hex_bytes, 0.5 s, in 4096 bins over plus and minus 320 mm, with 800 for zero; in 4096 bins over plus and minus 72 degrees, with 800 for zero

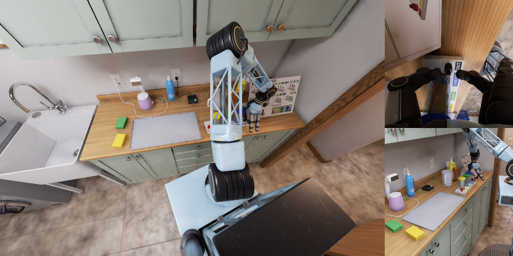R 420 780 646, -15 99 -4, 23 -1 -97, 30, tips 0 -28 158, 30 117 164, 0 25 160, -30 124 158. Camera 1733, 0 81 58, 100 0 0

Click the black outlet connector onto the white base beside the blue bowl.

7F082376C7FC80E801CCF8008008008008257DF800800800800800800
